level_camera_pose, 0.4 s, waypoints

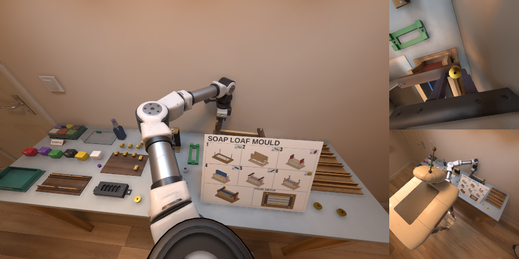R 138 494 572, 0 100 1, 18 -1 98, 34. Base. Camera 1487, 0 68 73, 100 0 0
R535624393500600501518499598034 B500500500

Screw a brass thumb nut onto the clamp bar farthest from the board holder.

R534624393500600500489500599000 B500501500
